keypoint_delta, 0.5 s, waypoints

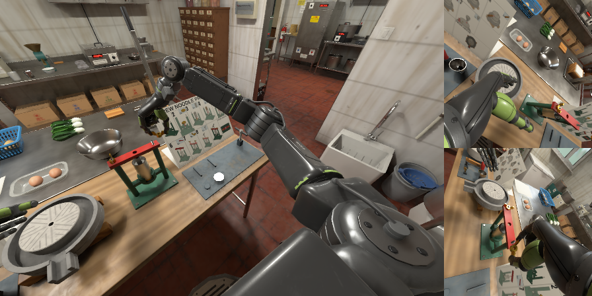R -229 326 438, 1 100 -1, -99 1 -14, 23, tips 15 20 124, 15 72 125, 6 45 63, -10 42 56, -22 42 51. L -454 337 161, 42 46 78, 84 -51 -15, 96, tips 15 12 123, 21 -106 124, 4 -106 125, -13 -107 122, -28 -104 102. Base. Camera 606, 0 68 73, 100 0 0

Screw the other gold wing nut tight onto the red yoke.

R464512502485500499515500503t501519495i502480495m500500500r500500500l500500500 L500500500 B500500500
